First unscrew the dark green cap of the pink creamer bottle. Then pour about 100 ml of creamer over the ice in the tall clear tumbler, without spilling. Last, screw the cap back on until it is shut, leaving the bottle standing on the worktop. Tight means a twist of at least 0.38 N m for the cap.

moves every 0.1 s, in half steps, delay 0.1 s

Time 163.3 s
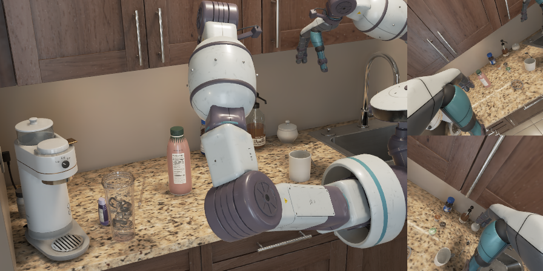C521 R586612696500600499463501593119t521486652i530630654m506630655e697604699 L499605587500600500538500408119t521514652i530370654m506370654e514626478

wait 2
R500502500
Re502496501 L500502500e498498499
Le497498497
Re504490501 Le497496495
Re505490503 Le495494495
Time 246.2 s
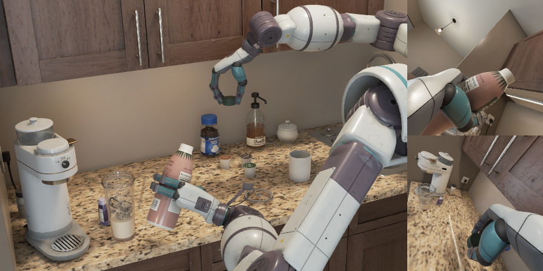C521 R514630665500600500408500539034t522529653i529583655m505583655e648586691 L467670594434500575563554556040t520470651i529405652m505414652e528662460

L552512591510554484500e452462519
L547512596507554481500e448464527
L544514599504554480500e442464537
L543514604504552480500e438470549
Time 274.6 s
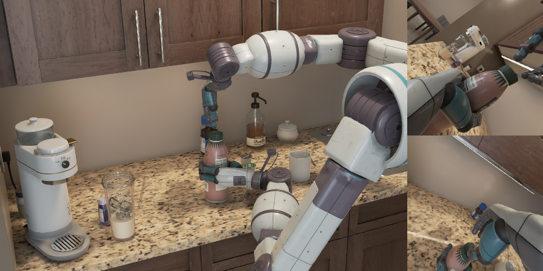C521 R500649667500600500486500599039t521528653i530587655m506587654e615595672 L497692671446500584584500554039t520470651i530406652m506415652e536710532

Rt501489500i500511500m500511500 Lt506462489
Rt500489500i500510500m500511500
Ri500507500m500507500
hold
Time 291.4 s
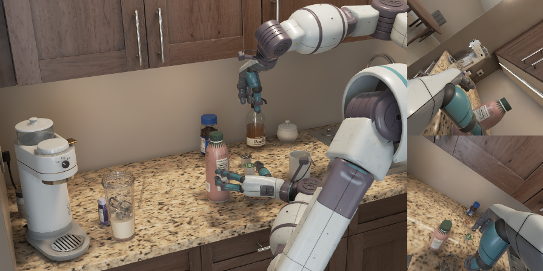C521 R532633658500600500469500595076t521510653i530606655m506606654e642575686 L519682636456500590590500544119t521514652i529375655m506370655e533698496

hold
hold
hold
hold
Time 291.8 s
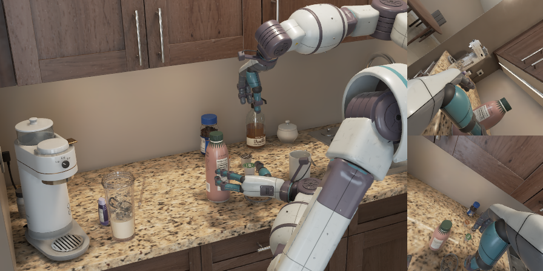C521 R532633658500600500469500595076t521510653i530606655m506606654e642575686 L519682636456500590590500544119t521514652i529375655m506370655e533698496

hold
hold
hold
hold
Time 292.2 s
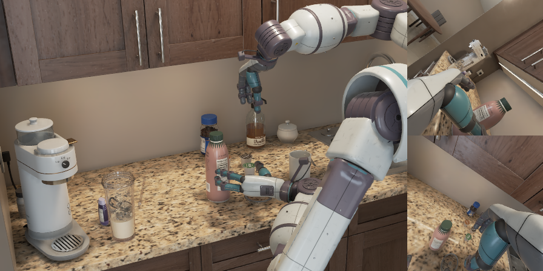C521 R532633658500600500469500595076t521510653i530606655m506606654e642575686 L519682636456500590590500544119t521514652i529375655m506370655e533698496

hold
hold
hold
hold
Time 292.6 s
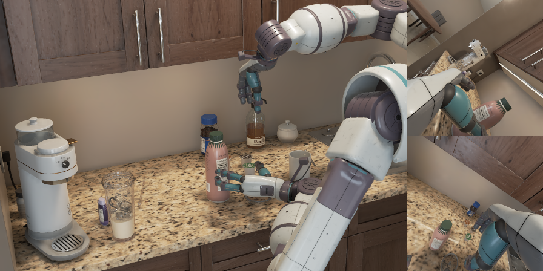C521 R532633658500600500469500595076t521510653i530606655m506606654e642575686 L519682636456500590590500544119t521514652i529375655m506370655e533698496

hold
hold
hold
hold
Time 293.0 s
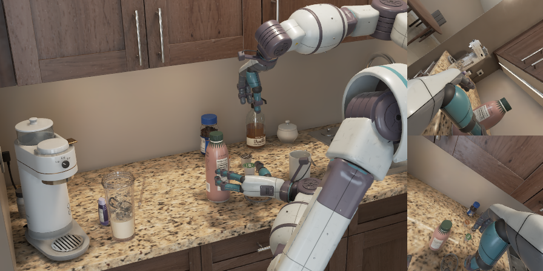C521 R532633658500600500469500595076t521510653i530606655m506606654e642575686 L519682636456500590590500544119t521514652i529375655m506370655e533698496

hold
hold
hold
hold
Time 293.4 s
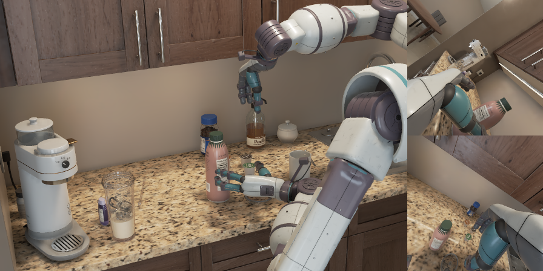C521 R532633658500600500469500595076t521510653i530606655m506606654e642575686 L519682636456500590590500544119t521514652i529375655m506370655e533698496

hold
hold
hold
hold
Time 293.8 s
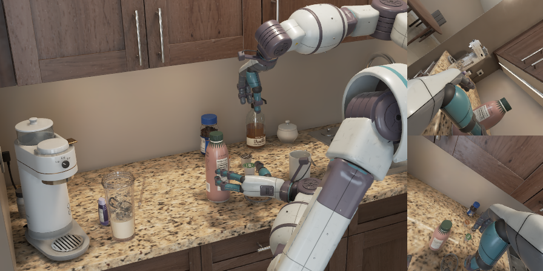C521 R532633658500600500469500595076t521510653i530606655m506606654e642575686 L519682636456500590590500544119t521514652i529375655m506370655e533698496

hold
hold
hold
hold
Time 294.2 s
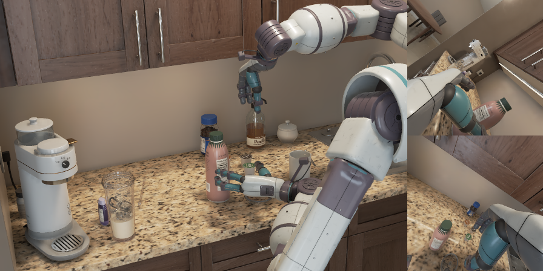C521 R532633658500600500469500595076t521510653i530606655m506606654e642575686 L519682636456500590590500544119t521514652i529375655m506370655e533698496

hold
hold
hold
hold
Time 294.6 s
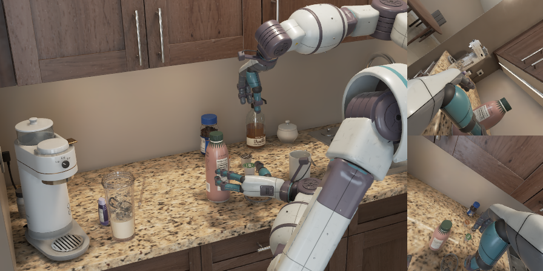C521 R532633658500600500469500595076t521510653i530606655m506606654e642575686 L519682636456500590590500544119t521514652i529375655m506370655e533698496

hold
hold
hold
hold
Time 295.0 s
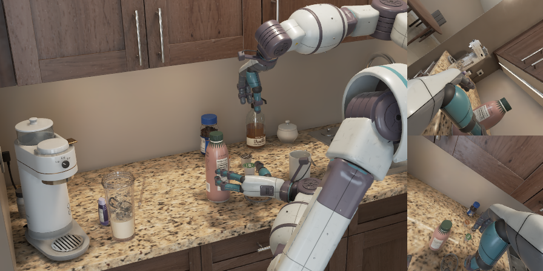C521 R532633658500600500469500595076t521510653i530606655m506606654e642575686 L519682636456500590590500544119t521514652i529375655m506370655e533698496

hold
hold
hold
hold
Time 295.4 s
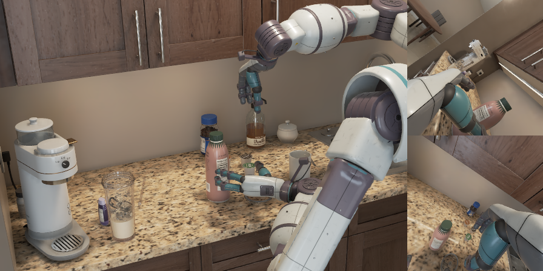C521 R532633658500600500469500595076t521510653i530606655m506606654e642575686 L519682636456500590590500544119t521514652i529375655m506370655e533698496

done
